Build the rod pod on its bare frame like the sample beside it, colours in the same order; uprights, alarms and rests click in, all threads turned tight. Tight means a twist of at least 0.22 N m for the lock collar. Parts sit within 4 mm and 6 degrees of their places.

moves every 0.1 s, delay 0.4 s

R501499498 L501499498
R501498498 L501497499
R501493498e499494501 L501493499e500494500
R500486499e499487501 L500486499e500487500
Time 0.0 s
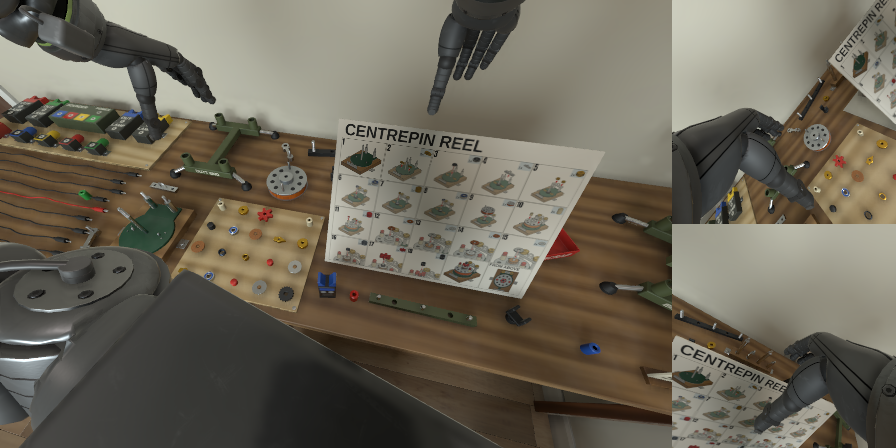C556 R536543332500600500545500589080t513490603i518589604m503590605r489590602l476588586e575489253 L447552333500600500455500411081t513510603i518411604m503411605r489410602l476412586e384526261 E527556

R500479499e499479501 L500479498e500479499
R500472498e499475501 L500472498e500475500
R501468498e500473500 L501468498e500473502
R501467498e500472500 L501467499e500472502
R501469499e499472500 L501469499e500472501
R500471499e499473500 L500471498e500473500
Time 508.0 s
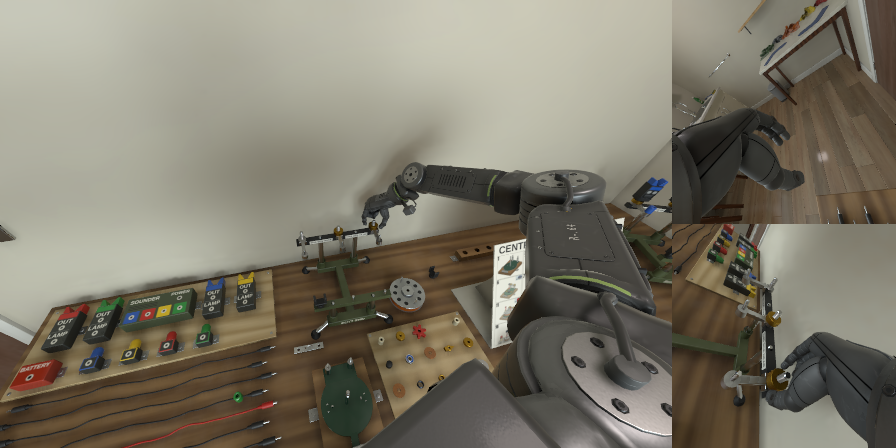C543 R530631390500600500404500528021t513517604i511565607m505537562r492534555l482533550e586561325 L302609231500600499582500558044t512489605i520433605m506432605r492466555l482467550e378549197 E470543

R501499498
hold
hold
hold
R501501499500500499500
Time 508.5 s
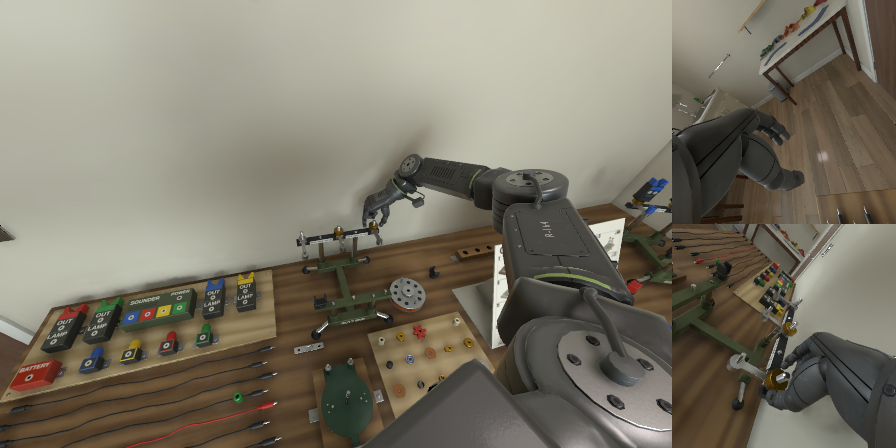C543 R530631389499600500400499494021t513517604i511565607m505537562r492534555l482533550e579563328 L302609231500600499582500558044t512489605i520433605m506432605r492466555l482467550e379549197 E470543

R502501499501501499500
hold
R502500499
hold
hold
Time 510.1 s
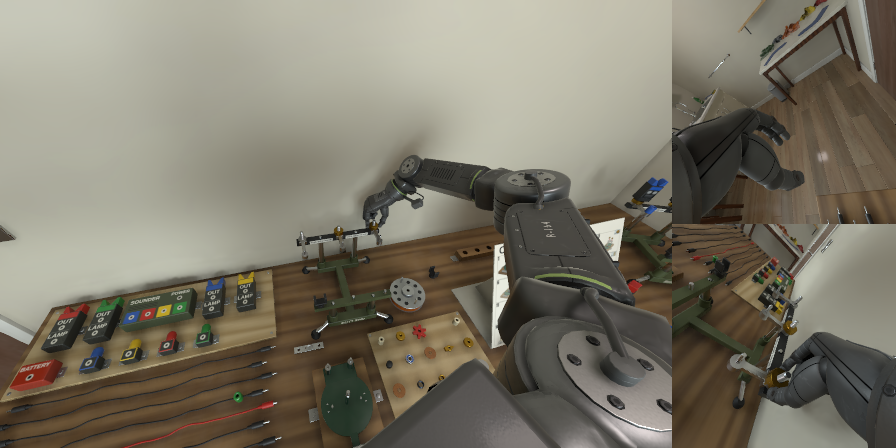C543 R530632390500600500400500497013t513520605i512555608m505537562r492534555l482533549e579563328 L302609231500600499582500558044t512489605i520433605m506432605r492466555l482467550e378549197 E470543

R503499499500515500500t501526491i506468485r500500498l500500498
R503499499500517500500t501524492i506469486m500500497r500500498
R503499499500518500500
R503499499500518500500t504522493i506471487m500500498r500500498l500501498
R503499500500518500500t505520494i504473489m500500498r500501498
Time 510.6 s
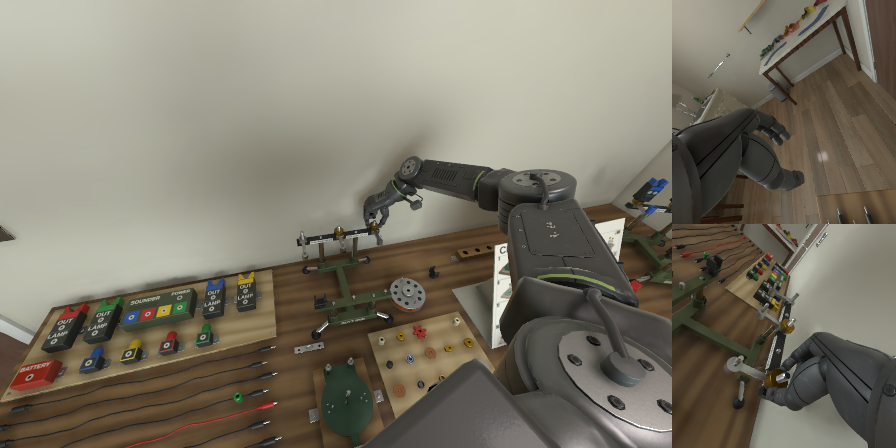C543 R530632390500600500400500504012t513520604i512553607m506537558r492534551l482533546e581563327 L302609231501600499582500558044t512489605i520433605m506432605r492466555l482467550e379549197 E470543

R503499500500518500500t506519494i504474489m500501498
R503499500501518500500t507519495i504475490l500501499
R503500499501517500500t507518495r499501499
R503499499501514500500t508521494
R503499499500511500500
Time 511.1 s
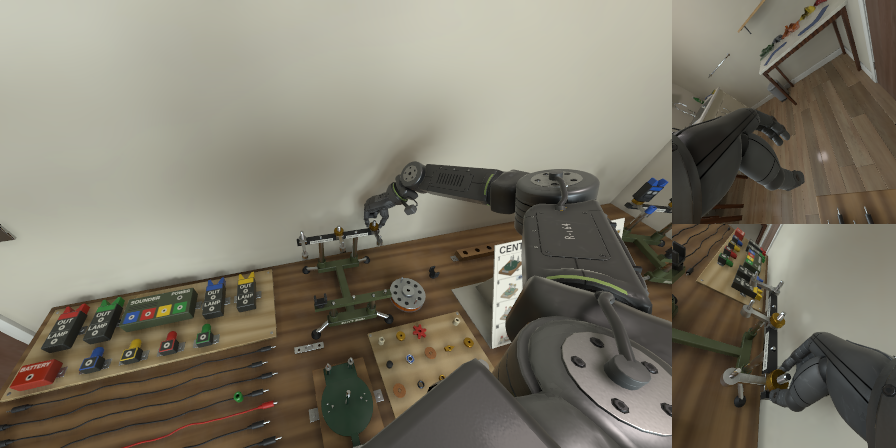C543 R530632389501600500404501528013t509520604i513553607m506537554r492534549l482534544e586561325 L302609231501600499582500558044t512489605i520433605m506432605r492466555l482467550e379549197 E470543

R502499498500508500500t508523493i505474489r500501499
R501499497500507500500t508523492i505473488
R501499497500506500500
R501499497500507500500i505473489
R501499497500510500500t509522493e499493502
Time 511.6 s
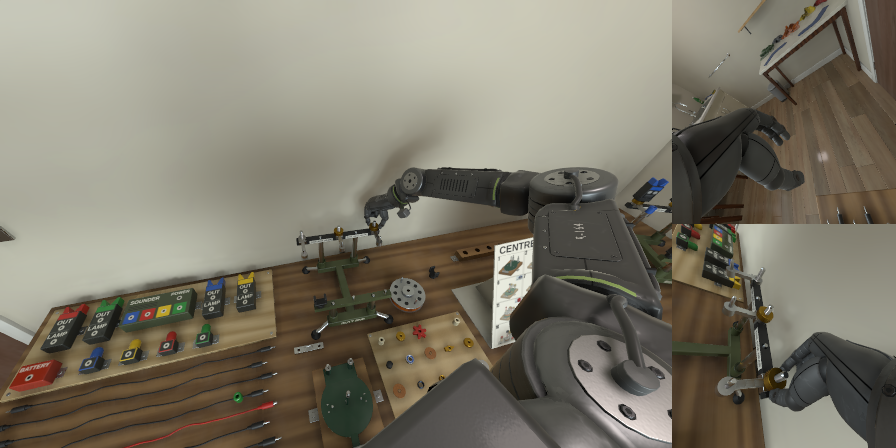C543 R530632390500600500412500548012t510520604i513553607m506538553r491535547l482535543e589559323 L302609231500600499582500558044t512489605i520433605m506432605r492466555l482467550e378549196 E470543

R501499497500513500500
R500499497500516500500t509520493i505474489
R500499497500517500500t510519494i505476490
R500499496500514500500t511518494i504477491
R501499496500511500500t512518495i504479492
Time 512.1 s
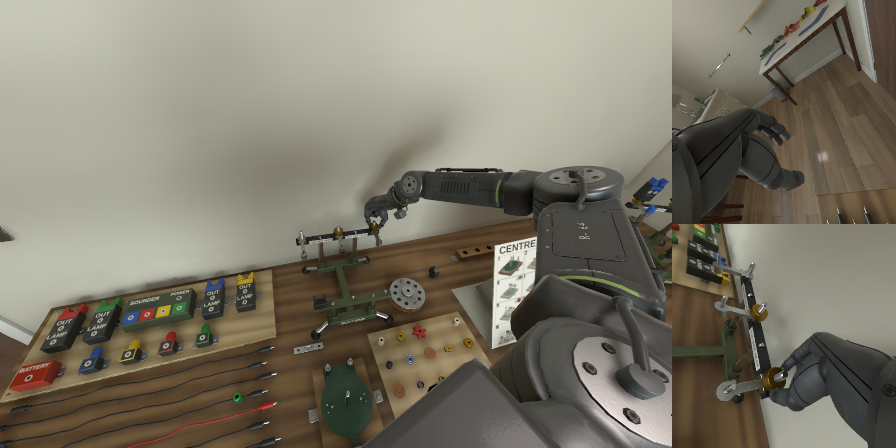C543 R530632390500600501417500556011t510521604i513553607m506538553r492536547l482535543e590558322 L302609231500600499582500558044t512489605i520433605m506432605r492466555l482467550e378549196 E470543

R499499495499508500500i504479492
R498499495499507500500t510519494i503477491
R498499495500506500500
R498499495500507500500t511517495i504478492e499503500 Le500500503
R498499495500510499500
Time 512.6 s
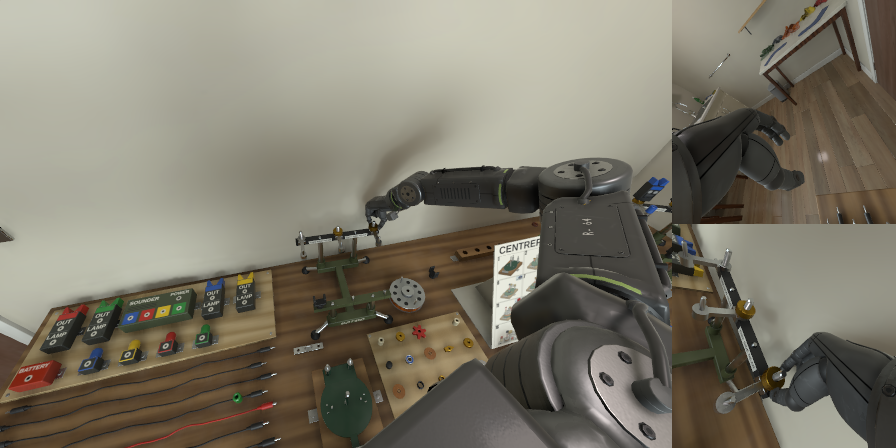C543 R530632390500600501430499571010t510522604i514552607m506538553r492536547l482535543e590555321 L302609231500600499582500558044t512489605i520433605m506432605r492466555l482467550e378549196 E470543

R498499495499512499500t512516495i504479492
R497499495499510500500t511514496i503480493
R497499495500507500500t510513496i503481493
R497499495500503500500t510511497i503483494
R499498497500499500500
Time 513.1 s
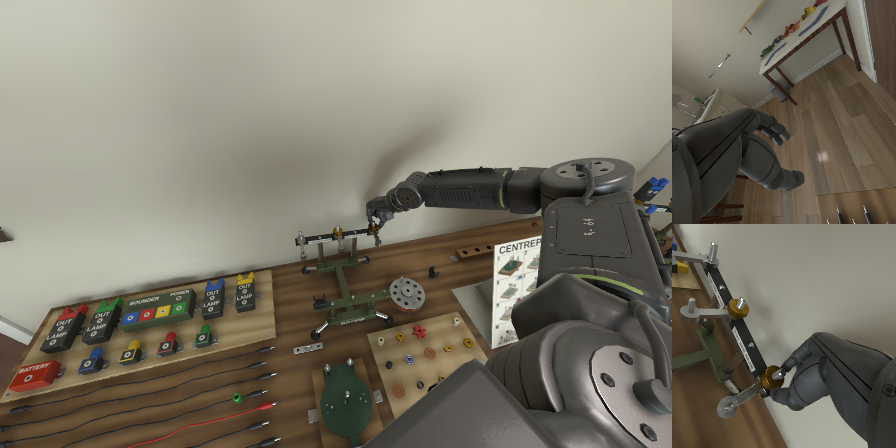C543 R530632390500600501438500578009t510523604i513551607m506538553r492536547l482535543e590555321 L302609231500600499582500558044t512489605i520433605m506432605r492466555l482467550e378549196 E470543

hold
hold
hold
hold
R499498497500505500500t511513496i503482493
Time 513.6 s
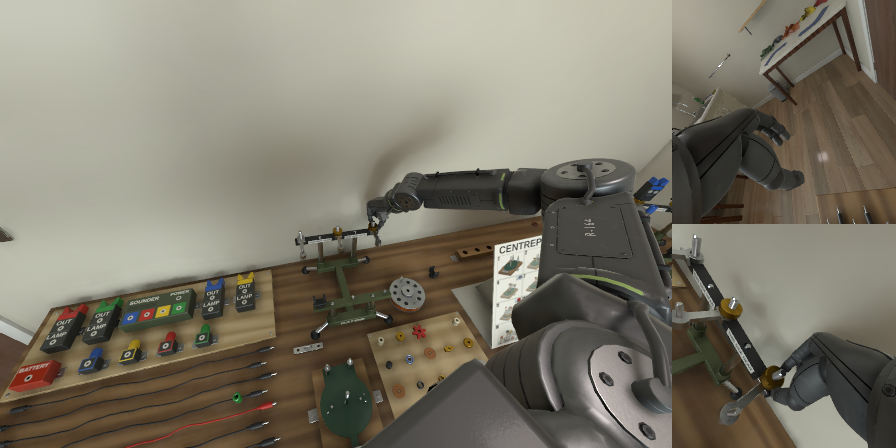C543 R530632390500600500444500583009t509523603i513551607m506538553r492536547l482535543e590555321 L302609231500600499582500558044t512489605i520433605m506432605r492466555l482467550e378549196 E470543

R498498497500510500500t511514496
R497498496500514500500t510516495i503481493
R496498496500514500500t509519493i504479491
R496498496500510500500t509520492i504478490
R495498496t510517494i504480491
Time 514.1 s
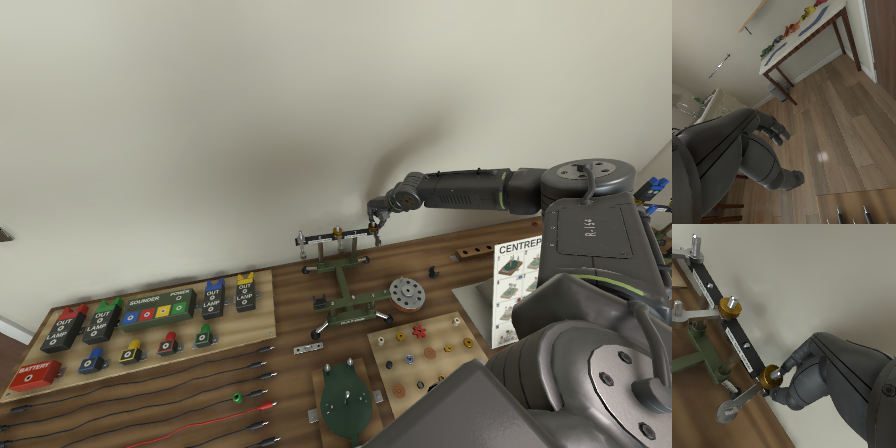C543 R531632390500600500445500584008t512523603i513549606m506538553r492536547l482535543e590555321 L302609231500600499582500558044t512489605i520433605m506432605r492466555l482467550e378548196 E470543

Rt510515495i504481492
Ri503482493
Rt510514495i503484493
Rt509511496i502486494
Rt508509497i502488495
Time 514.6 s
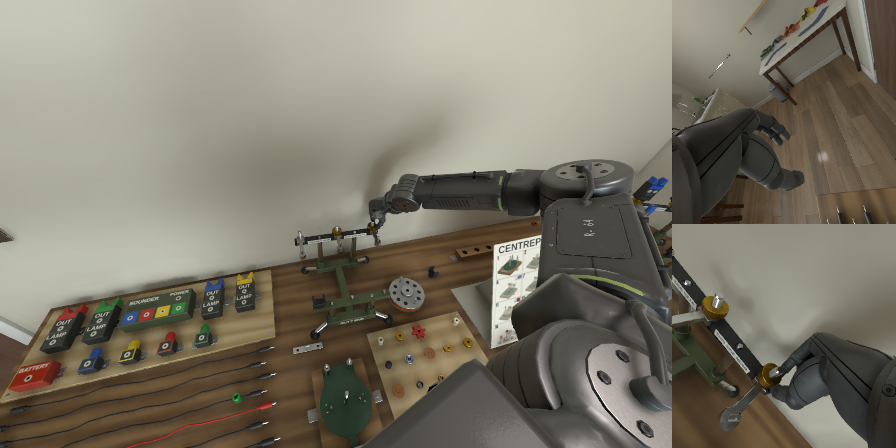C543 R531632390500600500458500591004t512525603i513547606m506538553r492536547l482535543e590555321 L301609231500600499582501558044t512489605i520433605m506432605r492466555l482467550e377549196 E470543

Rt508508498i502489496
Rt508513496i502486495
Rt509516495i503483494
R499498498i503483493
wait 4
Rt506511497i502490496
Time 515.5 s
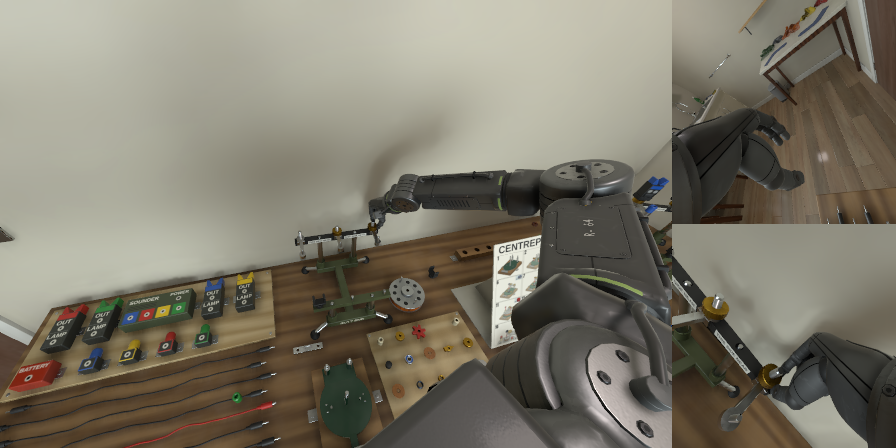C543 R531632391500600500458500591005t512525603i513548606m506538553r492536547l482535543e590555321 L301609231500600499582501558044t512489605i520433605m506432605r492466555l482467550e377549196 E470543

Rt500502500i500498500
Rt499498500i500502500
Rt499498500i500502500
Rt500497500i500502500
Rt501498500i500502500
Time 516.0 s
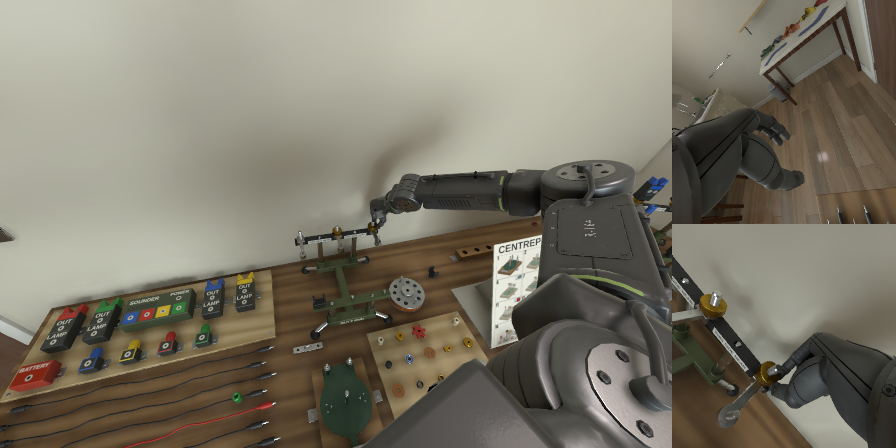C543 R532632391500600500458500591002t515527603i514545605m506538553r492536547l482535543e590555321 L301609231500600499582501558044t512489605i520433605m506432605r492466555l482467550e377549197 E470543

Rt502494500i499507499m500500502r500500501l500500501
R499499498t503489501i500515499m500498503r500499503l500499503
Rt503488501i500515499m500499506r500498506l501497504
Rt501495501i500507500r500500504l500499503
Rt500501500i499500500m500500505r500500502
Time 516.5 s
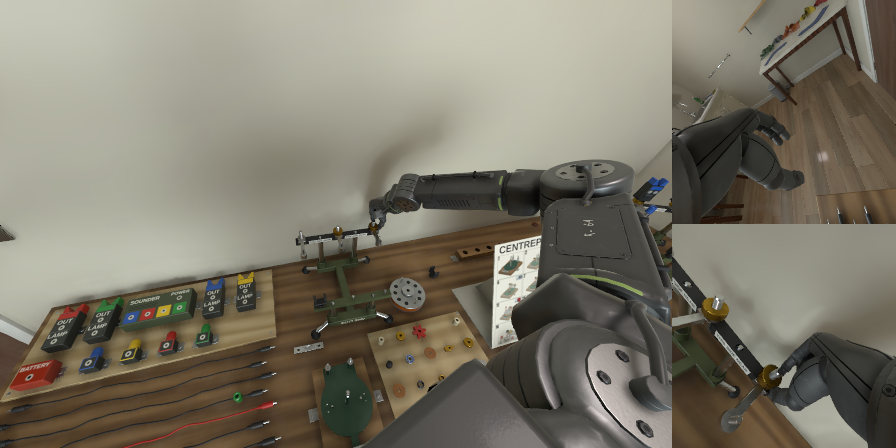C543 R532632391500600500458500591010t511522603i513550606m506538553r492536547l482535543e590555322 L302609231500600499582500558044t512489605i520433605m506432605r492466555l482467550e378549197 E470543

Rt499505500i500497500m500500504r500500502l500500501
Rt499505500l500500501
Rl500500501
Rr500500502l500500501
Rl501499502
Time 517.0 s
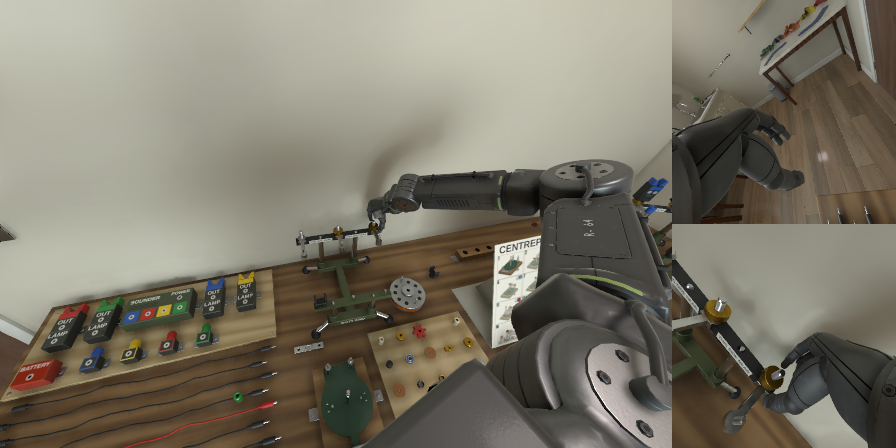C543 R531631391500600500458500591026t514512605i513564605m506537559r492535552l482533547e591555322 L302609231501600499582500558044t512489605i520433605m506432605r492466555l482467550e378549197 E470543

hold
R500494498l501500501
R498486497l500500501
R497479497
R498475498
R500479498
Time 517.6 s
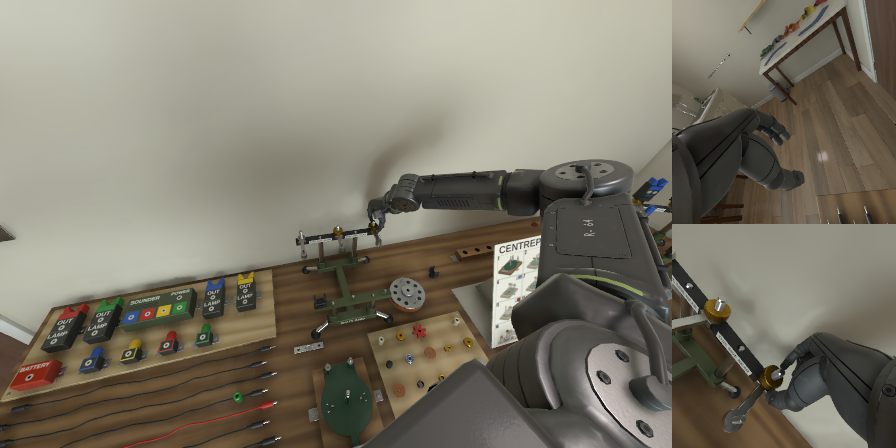C543 R531631391500600500458500591020t513516605i513562605m506537562r492534555l482532549e590555322 L302609231500600499582500558044t512489605i520433605m506432605r492466555l482467550e378549197 E470543

R501487499
R501494499
hold
hold
hold
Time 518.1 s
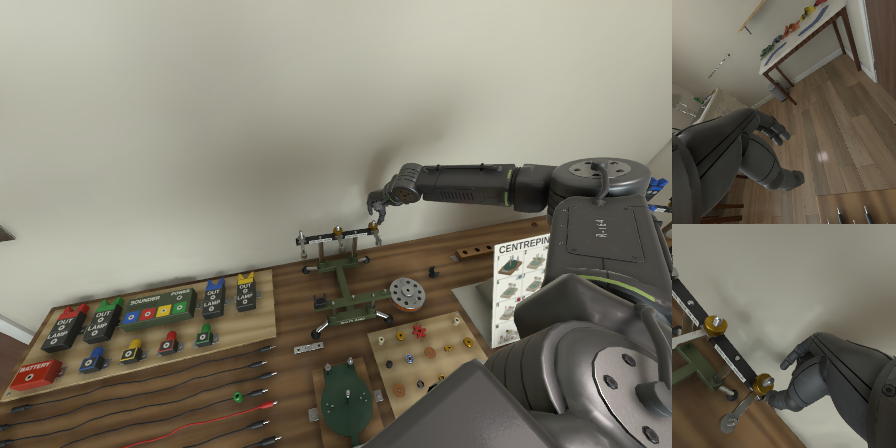C543 R531624390500600500458500591020t513516605i513562605m506537562r492534555l482532550e592554321 L302609231500600499582500558044t512489605i520433605m506432605r492466555l482467550e378549197 E470543

R499507497
R498515495
R498522495
R499523497
R500517499
hold
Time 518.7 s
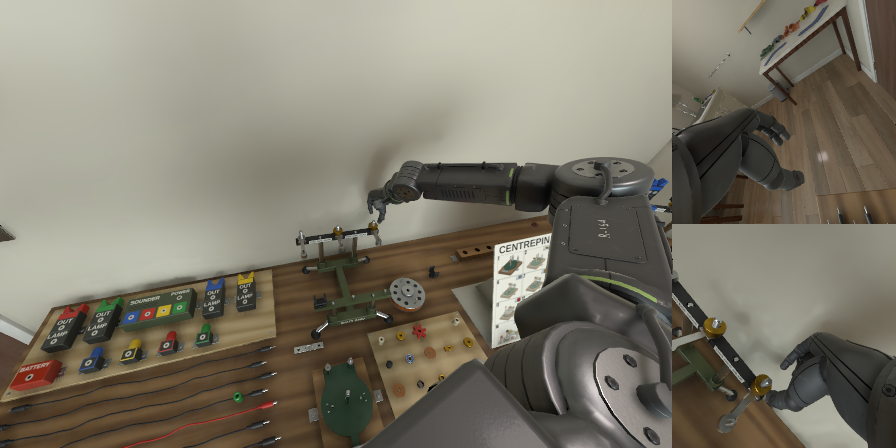C543 R530623390500600500458500591020t513516605i513562605m506537562r492534555l482532550e593554320 L302609231500600499582500558044t512489605i520433605m506432605r492466555l482467550e378549197 E470543

R501503499
hold
hold
hold
R501500499499485500500
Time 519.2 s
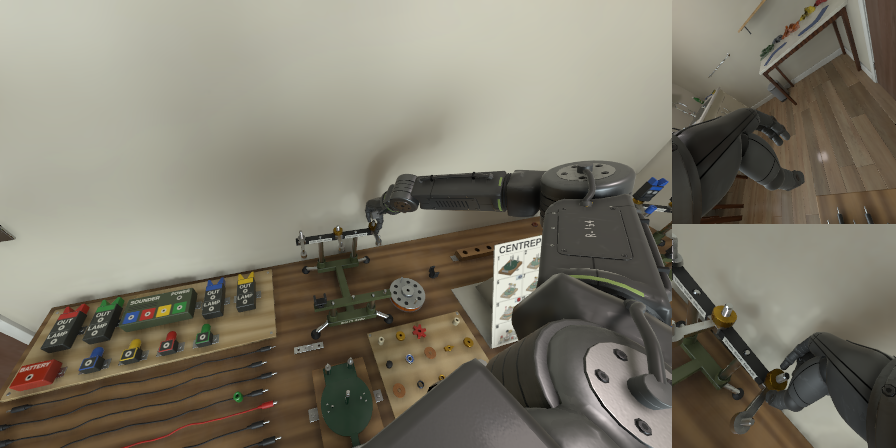C543 R530631389500600500458500591020t513516605i513562605m506537562r492534555l482532550e591556322 L302609231500600499582500558044t512489605i520433605m506432605r492466555l482467550e378549197 E470543

R501500498499470500500
R501499499500459500500
R501498500501456501500
R501498501501452501500
R500499501500447501500
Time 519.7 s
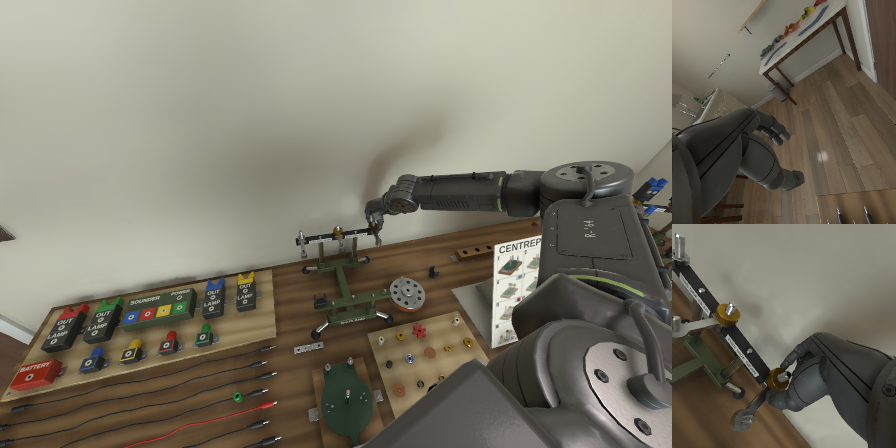C543 R530631389501600499451501587020t513516605i513562605m506537562r492534555l482532550e591556322 L302609231500600499582500558044t512489605i520433605m506432605r492466555l482467550e378549197 E470543

R499499500500442501500e471517517
R498498499500442502500
R498497498501457503500
hold
hold
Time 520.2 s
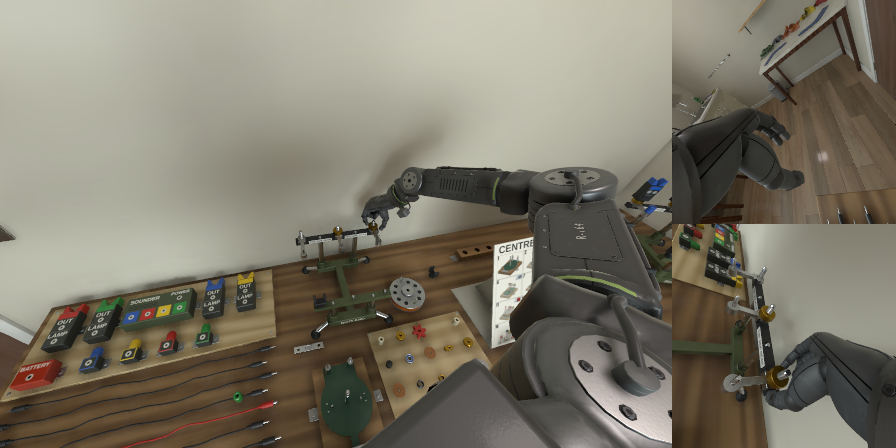C543 R530632389502600499408502539020t513516605i513562605m506537562r492534555l482532550e588559323 L302609231500600499582500558044t512489605i520433605m506432605r492466555l482467550e378549197 E470543

hold
hold
hold
hold
hold
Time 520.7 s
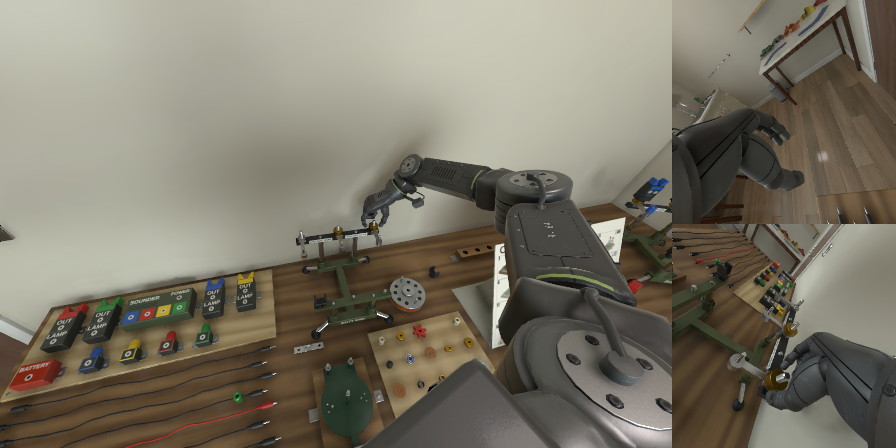C543 R530631389500600500400500494020t513516605i513562605m506537562r492534555l482532550e580563328 L302609231500600499582500558044t512489605i520433605m506432605r492466555l482467550e378548197 E470543

R501500500
hold
hold
hold
R501501499500500499500
R501501499500501499500
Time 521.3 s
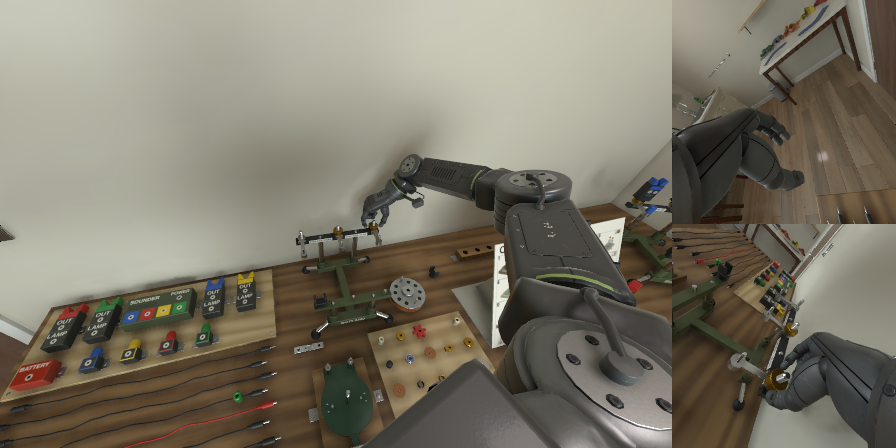C543 R530631389500600500400500494020t513516605i513562605m506537562r492534555l482532550e579563328 L302609231500600499582500558044t512489605i520433605m506432605r492466555l482467550e378548197 E470543

hold
R501500499
hold
hold
hold
hold
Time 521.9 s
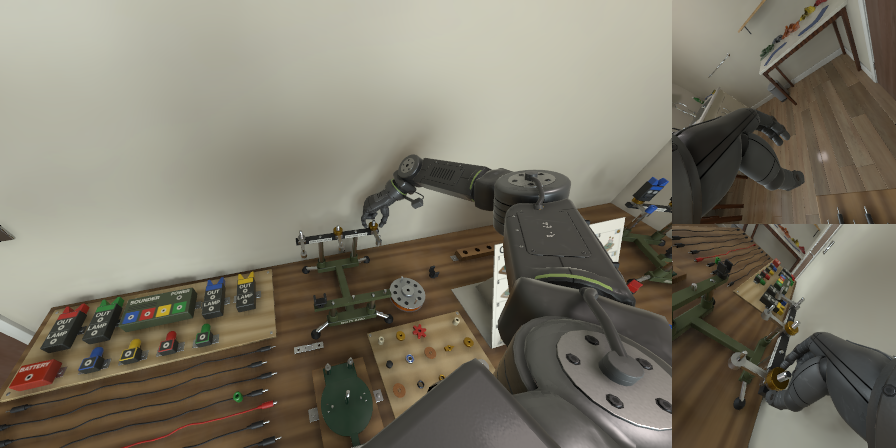C543 R530631389501600500400501495020t513516605i513562605m506537562r492534555l482532550e579563328 L302609231500600499582500558044t512489605i520433605m506432605r492466555l482467550e378548197 E470543

hold
R501499498
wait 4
Rt500506500i500496500
R500499499500501500500t500511500i500490501
Rt500511500i500489501
R501499499500502500500t501506498i501495498
R501500499500502500500t502521492i503481492m500500498r500500498l500501498
R501500499500502500500t504533484i506469484m500500497l501500498
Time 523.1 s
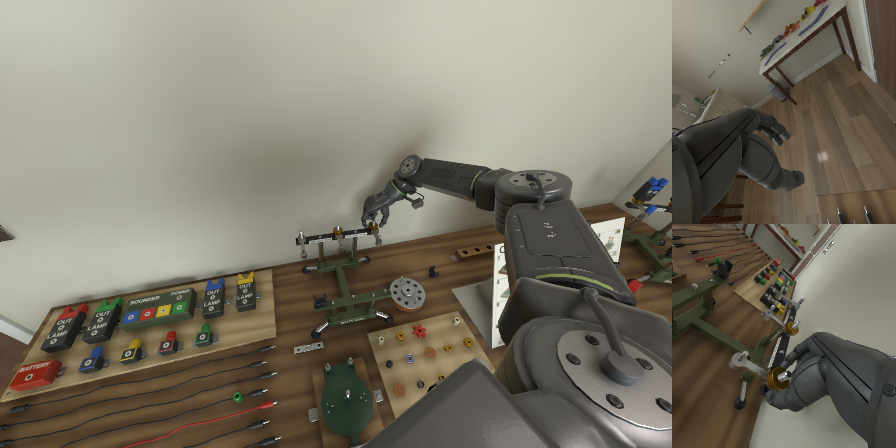C543 R530631389501600500400501495018t513518605i513561605m506537562r492534555l482532550e579563328 L302609231500600499582500558044t512489605i520433605m506432605r492466555l482467550e378548197 E470543

R501499499500502500500r500500498l501500498
R501499499500503500500t503523491i504477491m500500497r500500498l501500498
R501499499500507500500t502514495i502485495r500500498
R500499499500512500500i502485495m500500497r500500498l500500498
R500499498500515500500r500500498l500500498
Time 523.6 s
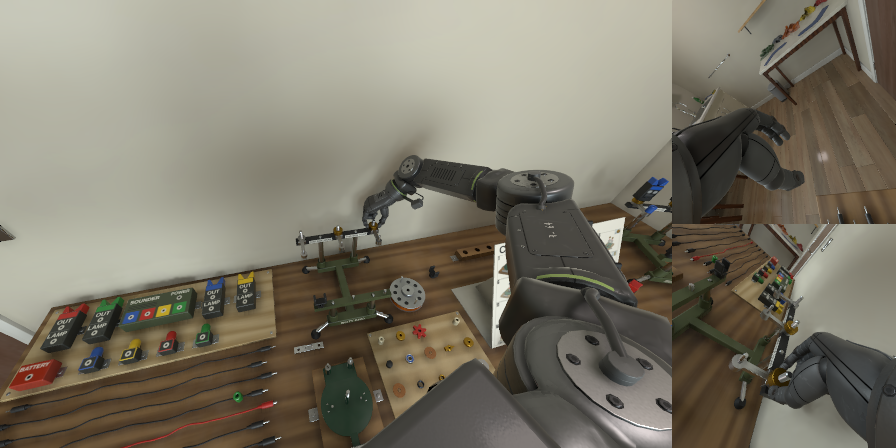C543 R530631389501600500400501497011t512523604i513557605m506537560r492534554l482533549e580563328 L302609231500600499582500558044t512489605i520433605m506432605r492466555l482467550e378549197 E470543

R501499499500517501500i502486496m500500497r500500498
R501498499500517501500t504516496r500500498l500501498e509493496
R501499499501518500500
R501499499501518500500m500501498r500501498
R501499499501518500500t506520493i501482493l500501499
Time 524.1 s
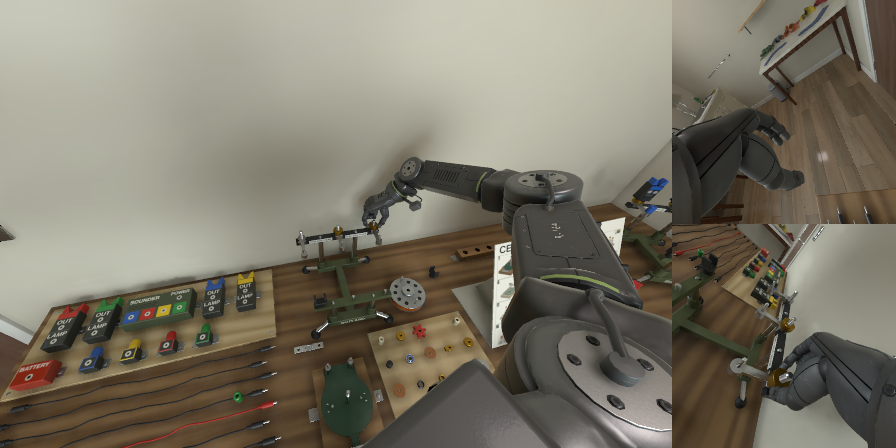C543 R530632389501600500400501509012t511522604i514557605m506537556r492534551l482533546e583562327 L302609231500600499582500558044t512489605i520433605m506432605r492466555l482467550e378548197 E470543

R501499499500517500500t508524491i502478491
R500499499500517500500t508528489i503475490r499501499
R501499499500517500500t510531486i505473488
R501499499500517501500t511534483i505470485
R501498499500514501500t512535482i504469484
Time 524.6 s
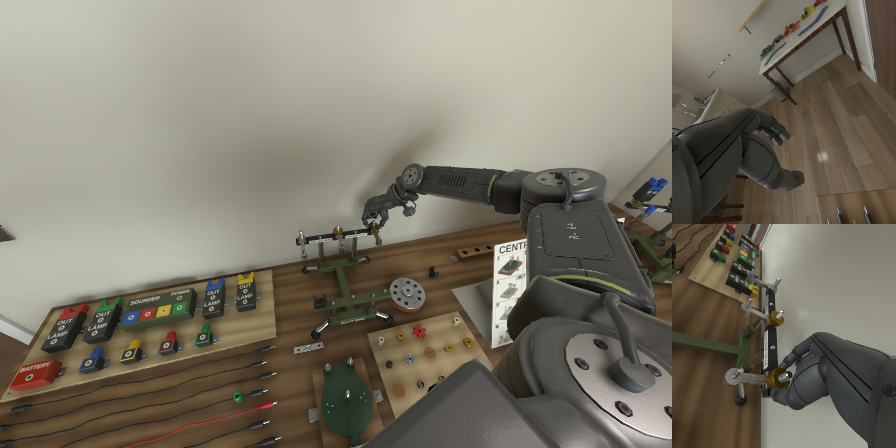C543 R530632389501600500406501533012t509523604i514556605m506538553r492535548l482534544e587560324 L302609231500600499582500558044t512489605i520433605m506432605r492466555l482467550e378549197 E470543

R501498500500511500500t514535482i505469484
R501499500500508500500
R501500499500497500500
R501500499
Rt517535482
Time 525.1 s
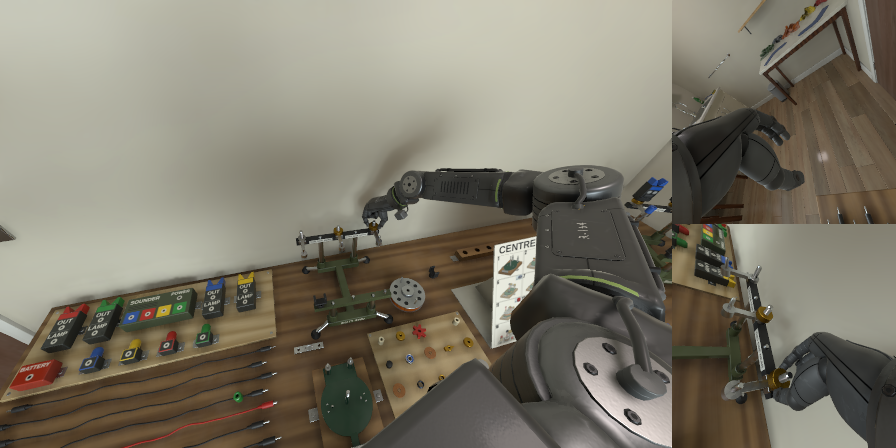C543 R530632389500600500416500554010t506524603i514556604m506538553r491536547l482535543e590558323 L302609231500600499582500558044t512489605i520433605m506432605r492466555l482467550e378549197 E470543

hold
hold
R500499499500505500500
R500499499500509500500t517535481i504469484
R500499499500513500500
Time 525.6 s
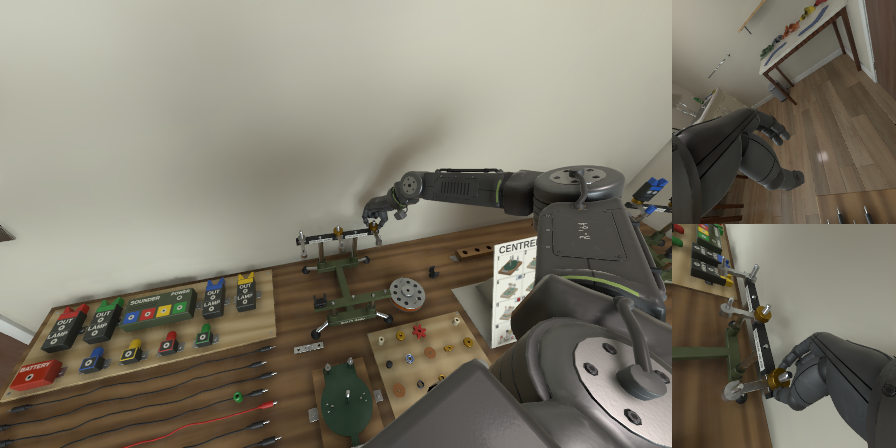C543 R530632389500600500416500554010t507524603i515556605m506538553r491536547l482535543e590558322 L302609231500600499582500558044t512489605i520433605m506432605r492466555l482467550e378549197 E470543

R501499499501514500500
hold
Rt519536481
R501499499500503500500
hold
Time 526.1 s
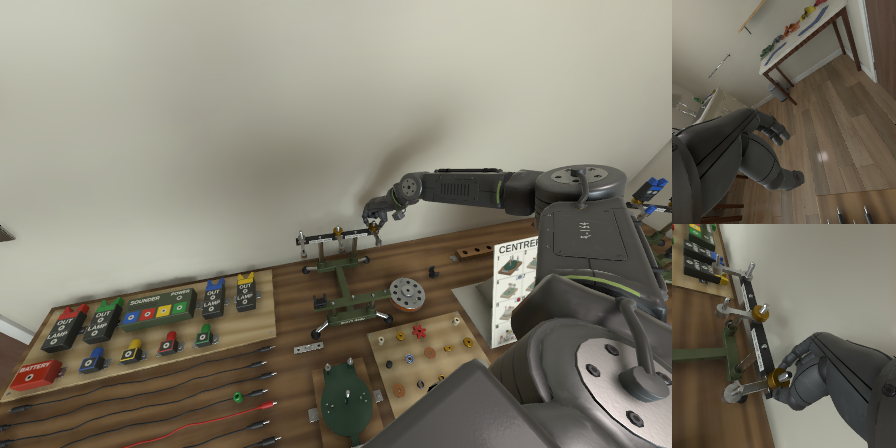C543 R530632389500600499419500559010t507524603i515556605m506538553r491536547l482535543e590557322 L302609231500600499582500558044t512489605i520433605m506432605r492466555l482467550e378549197 E470543

R501499500
hold
hold
hold
hold
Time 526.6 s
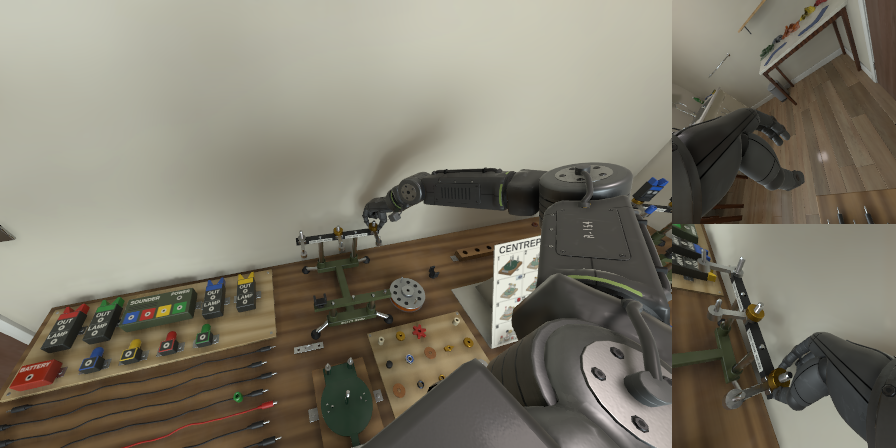C543 R530632389500600500424500566010t507524603i515556605m506538553r491536547l482535543e591556322 L302609231500600499582500558044t512489605i520433605m506432605r492466555l482467550e378549197 E470543

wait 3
R501499500500501500500t511520494i501482494
Rt499500500i500499500
Rt500499500i500501500
Rt501499500i500502500
Rt502499500i500502500
R501498499t502498500i500502500
R501494499t504493500i499506500m500499503r500500501l500500501
R501488499t504494500i498506500m500500505r500499505l501498503
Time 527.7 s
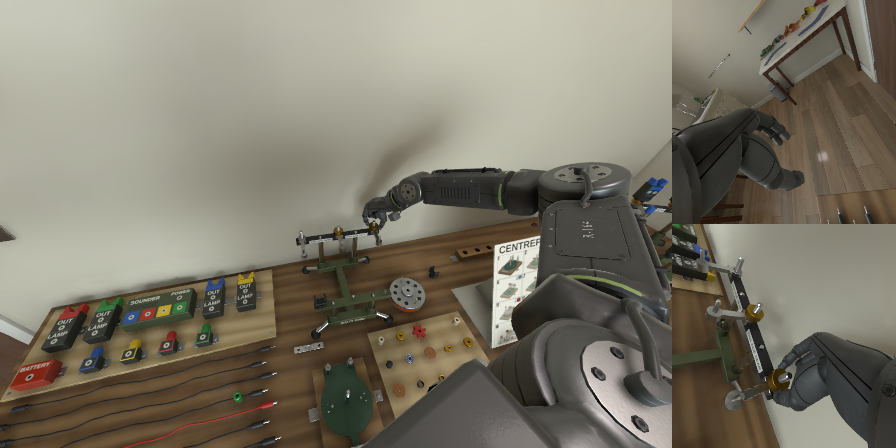C543 R530632389500600500425500566014t505521604i515558605m506538553r491536547l482535543e591557322 L302609231500600499582500558044t512489605i520433605m506432605r492466555l482467550e378549197 E470543

R501481499t504497500i498503500m500500505l500498505
R501477499i499500500m499500505r500499502l500499502
R501482499t502501501i499498501m499499504r500500502l500500501
Ri499498500m500499504l501500501
Rr500500503l501499502
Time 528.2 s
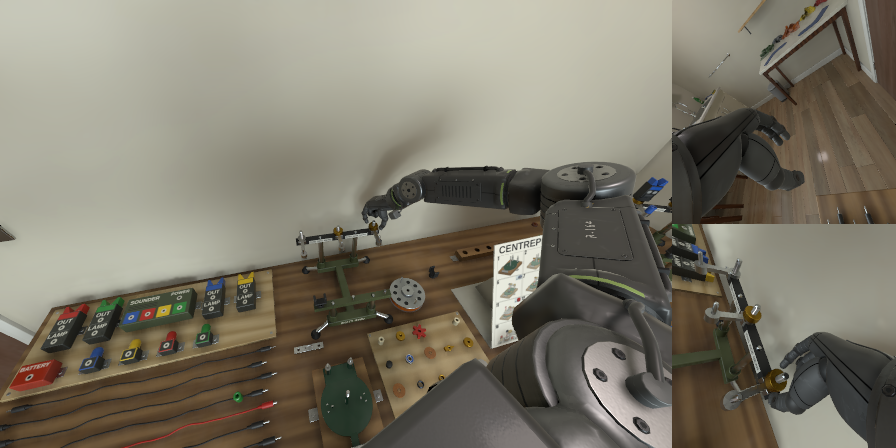C543 R530630389500600500425500566023t510515604i514564605m506537556r491535550l482533545e591556322 L302609231500600499582500558044t512489605i520433605m506432605r492466555l482467550e378549197 E470543

Rt501500500r500500502
Rl500500501
Rr500500501
R501499499l500501501
hold
R500499498
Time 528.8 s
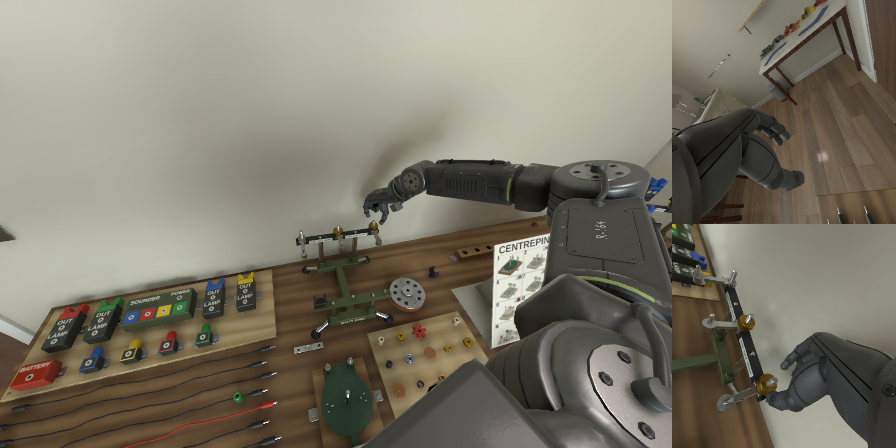C543 R530624389500600500425500566020t512516605i512562605m505536562r491534554l482532549e592555320 L302609231500600499582500558044t512489605i520433605m506432605r492466555l482467550e378549197 E470543

hold
hold
R501499499
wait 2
R510488488500510500500t500498500i500503500
R518478475500519500500
R524470462500524500500
R524471457500524500500
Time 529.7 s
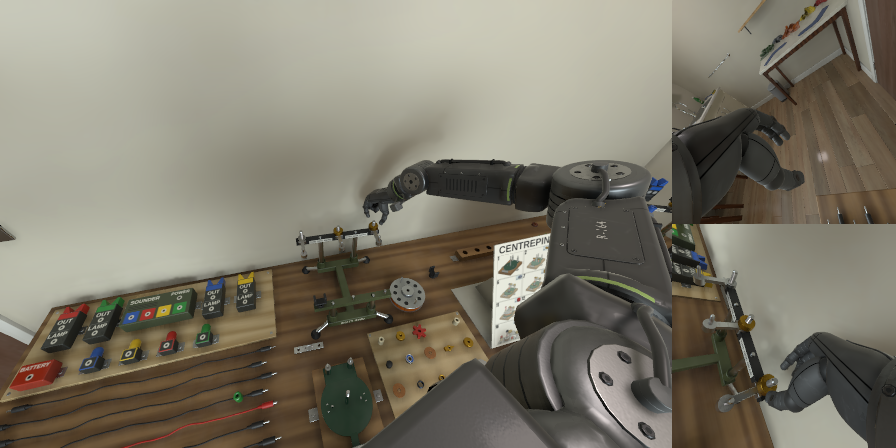C543 R530624389500600500425500566021t513516604i512562605m506536562r491534555l482533550e593555320 L302609231500600499582500558044t512489605i520433605m506432605r492466555l482467550e378549197 E470543

R517480467500517500500
R509489482
R503497494
hold
hold
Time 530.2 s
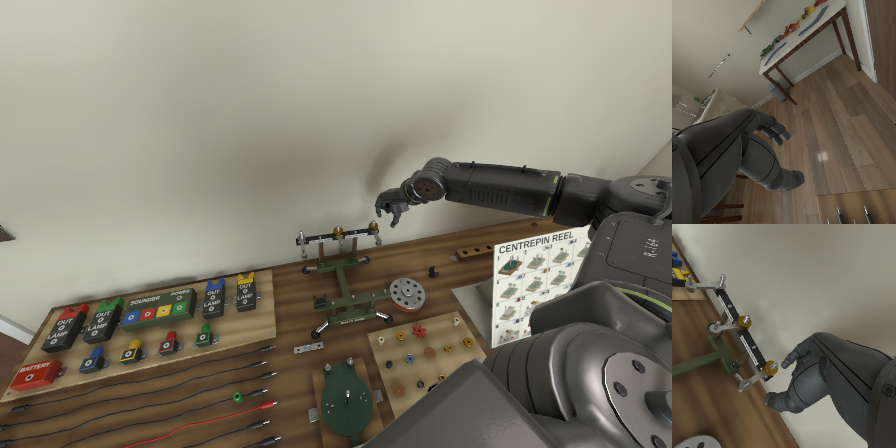C543 R537615378500600500444500583024t512514604i512565605m505536562r491534555l482533550e603555311 L302609231500600499582500558044t512489605i520433605m506432605r492466555l482467550e378549197 E470543

hold
hold
hold
R501500498
hold
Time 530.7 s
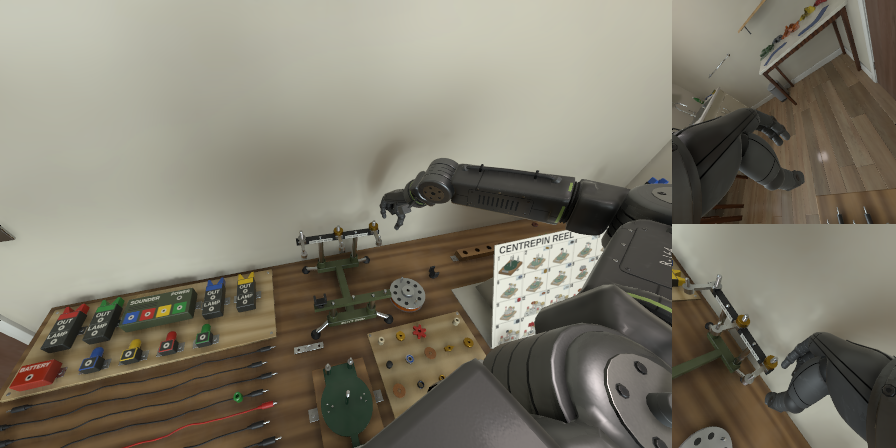C543 R538614375500600500448500586024t512514604i512565605m505536562r491534555l482533550e606555306 L302609232501600499582500558044t512489605i520433605m506432605r492466555l482467550e378549197 E470543

hold
hold
hold
B497499500
B490497499
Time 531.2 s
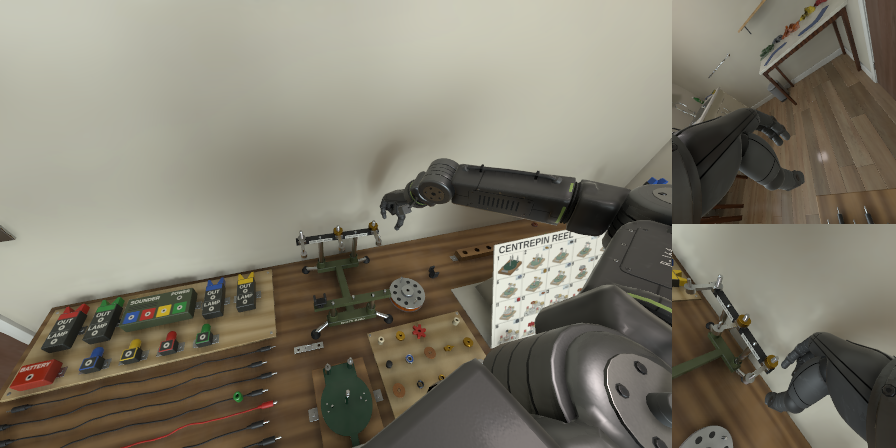C543 R538614375500600500448500586024t512514604i512565605m505536562r491534555l482533550e606555307 L302609232500600499582500558044t512489605i520433605m506432605r492466555l482467550e378549197 E470543

B478493497
B466489495
B456485493
B448483492
B441481492
B436480491
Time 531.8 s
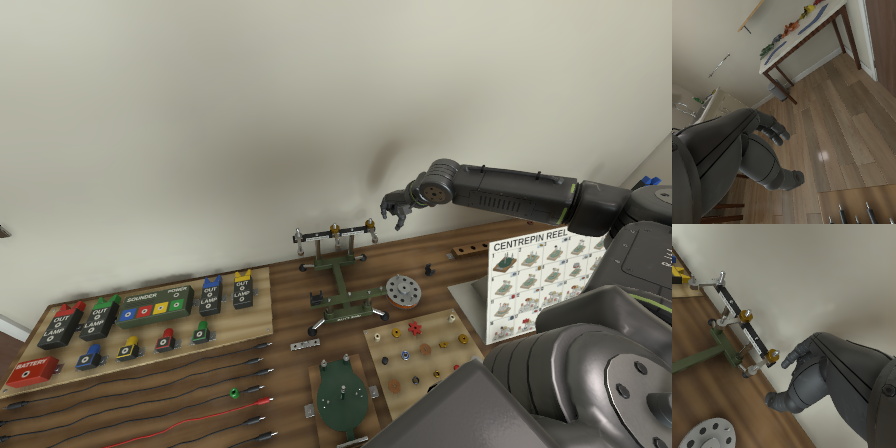C544 R539614374501600499448501586024t512514604i512565605m505536562r491534555l482533550e607555306 L302610231501600498582500557044t512489605i520433605m506432605r492466555l482467550e379548196 E470543

B434479491
B435479491
B438480491
B443481491
B449483492
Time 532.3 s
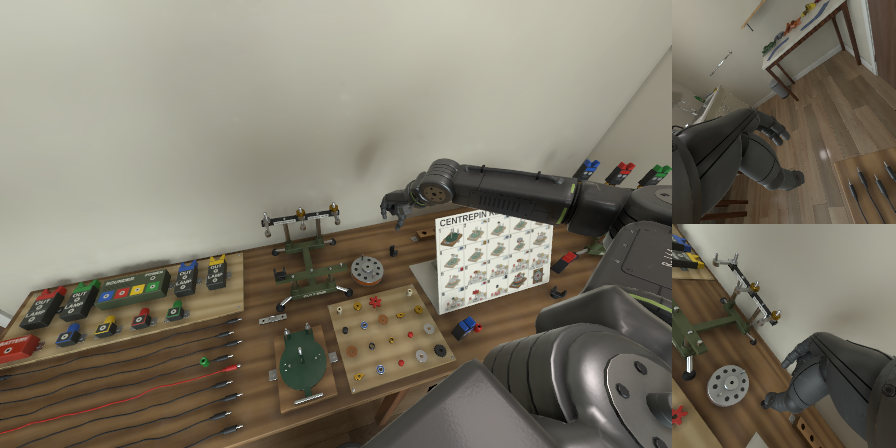C543 R538614374500600500448500586024t512514604i512565605m505536562r491534555l482533550e604556309 L302609231500600499582500558044t512489605i520433605m506432605r492466555l482467550e376549198 E470543

B458486494
B468490496
B480494497
B491497499
B498496499
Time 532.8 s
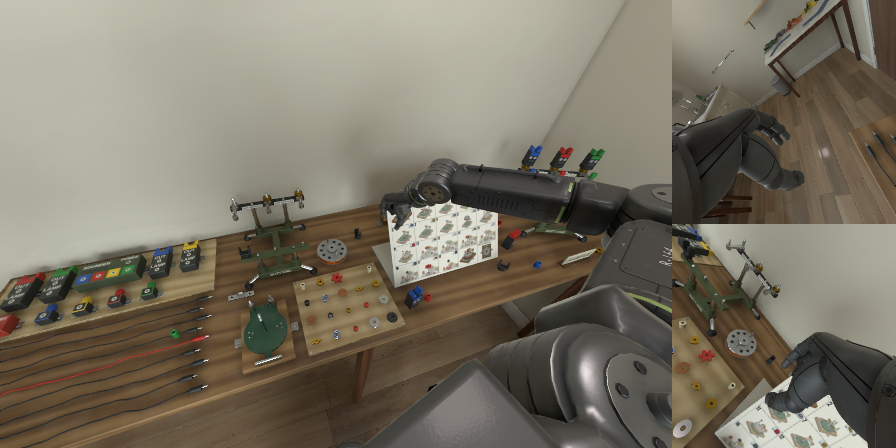C543 R538614375500600500448500586024t512514604i512565605m505536562r491534555l482533550e603555309 L301609232500600499582500558044t512489605i520433605m506432605r492466555l482467550e375549200 E470543

B501490498
B500481495
B499472493
B498465492
B498458490
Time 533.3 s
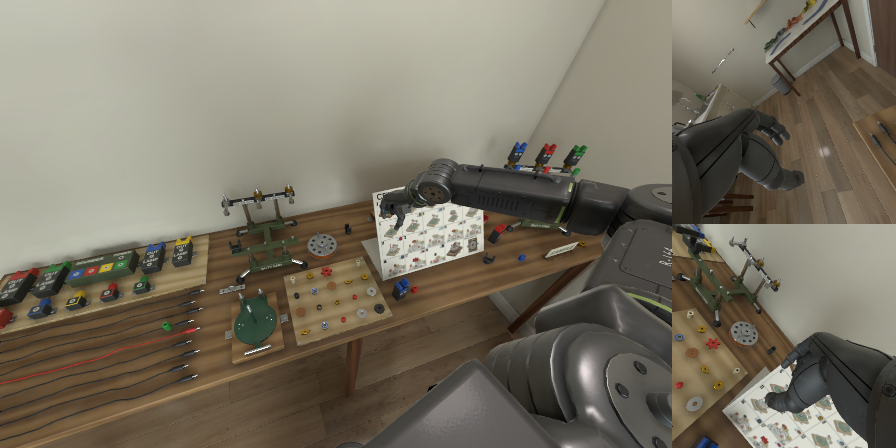C543 R538614375500600500448500586024t512514604i512565605m505536562r491534555l482533550e606555307 L302610232501600499582500558044t512489605i520433605m506432605r492466555l482467550e378549198 E470543

B497452488
B497446487
B497441486
B497437485
B497433484
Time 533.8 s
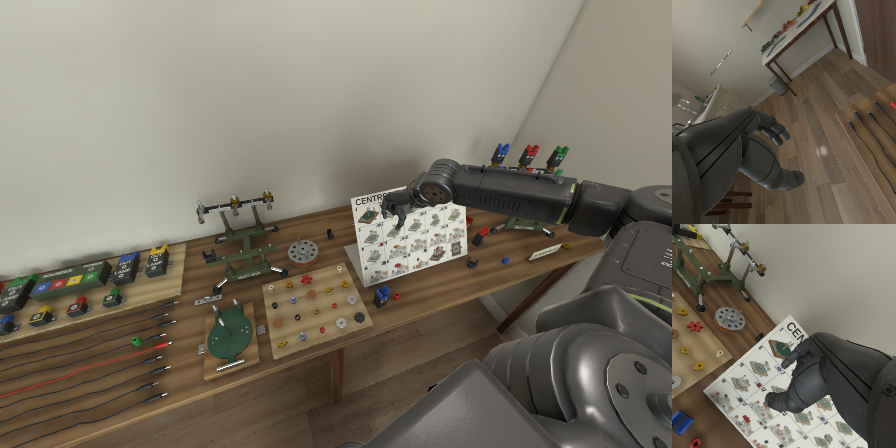C543 R538614375500600500448500586024t512514604i512565605m505536562r491534555l482533550e604556306 L302609232500600499582500558044t512489605i520433605m506432605r492466555l482467550e376549196 E470543

B497431484
B496429483
B496429483
B496429483
B496431483
